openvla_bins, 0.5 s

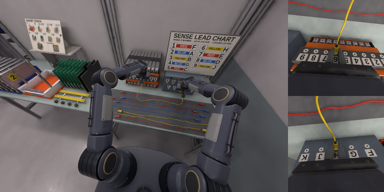R 340 -52 901, 9 21 97, -98 -15 13, 12. L -2 -148 891, 8 28 96, -98 -15 12, 12. Base. Camera 717, 0 -64 -77

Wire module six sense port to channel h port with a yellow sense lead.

129 126 130 128 128 128 1 129 126 130 128 128 128 1 128 128 128
